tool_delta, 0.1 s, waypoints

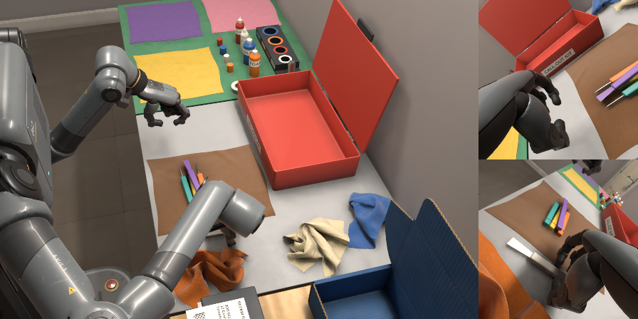R -23 961 697, 1 100 0, -20 0 98, 11, tips 18 27 107, 26 66 109, 6 44 75, -13 40 67. L -176 877 973, 2 100 0, -96 2 -29, 13, tips 17 -26 108, 26 -67 109, 6 -44 74, -13 -41 67. Base. Camera 971, 0 72 69, 100 -1 0

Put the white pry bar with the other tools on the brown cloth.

R500501504500500502499t500500500i500500500m500499500r500500500 L500500500500500500501t501500499i499500500m500500500r500500499 B500500499
